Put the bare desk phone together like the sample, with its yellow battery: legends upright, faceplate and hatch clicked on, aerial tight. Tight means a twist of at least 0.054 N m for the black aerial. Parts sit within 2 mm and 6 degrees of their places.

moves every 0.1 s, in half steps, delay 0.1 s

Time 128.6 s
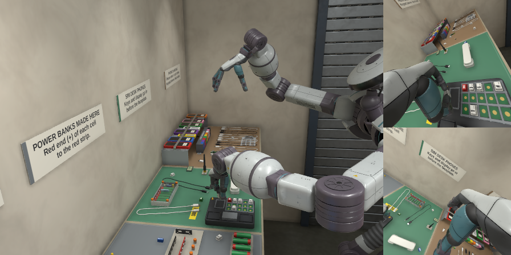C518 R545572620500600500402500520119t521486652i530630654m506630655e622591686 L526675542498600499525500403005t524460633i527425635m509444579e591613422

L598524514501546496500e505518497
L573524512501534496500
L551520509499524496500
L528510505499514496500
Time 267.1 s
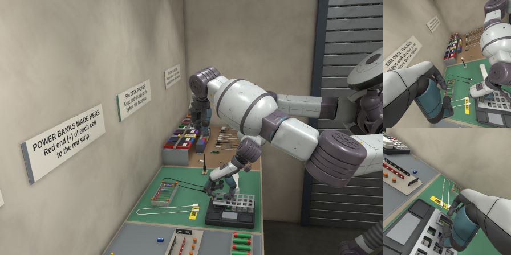C518 R523678545496600500402496520018t526531634i526583636m509555579e594600644 L506598525500600500532500405010t524463633i526420636m509445593e588584430

R500506500
hold
Rt499510496
R500500500
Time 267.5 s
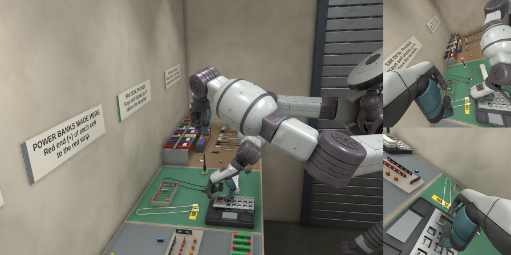C518 R523680545496600499402496518018t526531634i526583636m509555579e594601645 L505598525500600500532500405010t524463633i526420636m509445593e588584430

R500504500
R500508500500500498500
R500510500
R500510498
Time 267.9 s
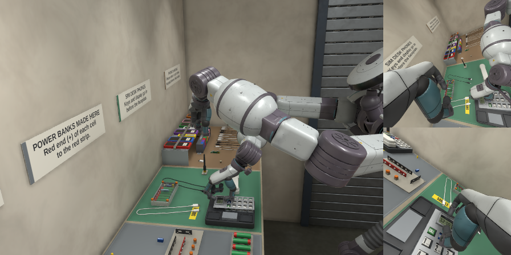C518 R523681545497600499402497518018t525531634i526583636m509555579e594602645 L505598525500600500532500405010t524463633i526420636m509445593e588584430

R500510500
R500510500
hold
hold
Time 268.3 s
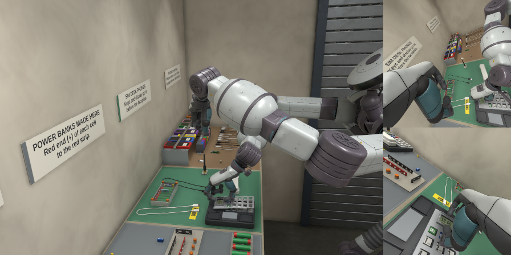C518 R523682545497600499402497518017t525532633i526584637m509555579e594603645 L506598525500600500532500405010t524463633i526420636m509445593e588584430

R500498502
R500490502
R498486500502504500500t501509497i501487494
R500486500502506500500
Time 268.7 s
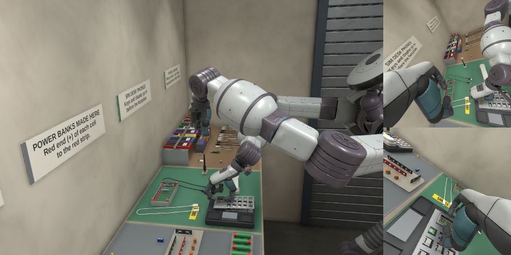C518 R523681545497600500402497519017t525532633i526584636m509555579e594603645 L505598525500600500532500405010t524463633i526420636m509445593e588584430

hold
R500498500
hold
hold
R500502500497496503500
